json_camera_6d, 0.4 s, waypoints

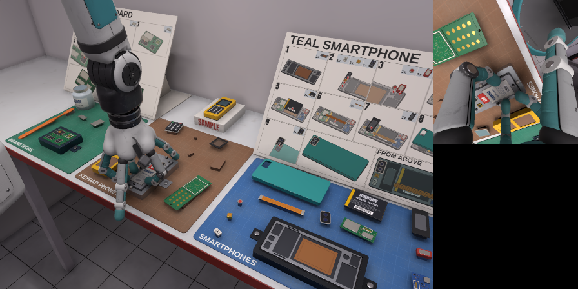R -171 77 675, 1 81 58, -90 -24 36, 37, tips 0 -27 132, 102 -33 139, 14 20 131, -15 22 132, -101 -32 139. Camera 472, -1 -81 -58
{"arm": {"position": [-0.171, 0.077, 0.675], "rotation": [-0.430, 0.528, -0.733, -0.903, -0.240, 0.357], "gripper": 0.037, "thumb": [0.000, -0.027, 0.132], "index": [0.102, -0.033, 0.139], "middle": [0.014, 0.020, 0.131], "ring": [-0.015, 0.022, 0.132], "little": [-0.101, -0.032, 0.139]}}

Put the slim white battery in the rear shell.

{"arm": {"position": [-0.159, 0.069, 0.662], "rotation": [-0.461, 0.525, -0.715, -0.887, -0.258, 0.382], "gripper": 0.050, "thumb": [0.000, -0.034, 0.135], "index": [0.108, -0.035, 0.133], "middle": [0.020, 0.027, 0.135], "ring": [-0.020, 0.027, 0.135], "little": [-0.107, -0.034, 0.134]}}
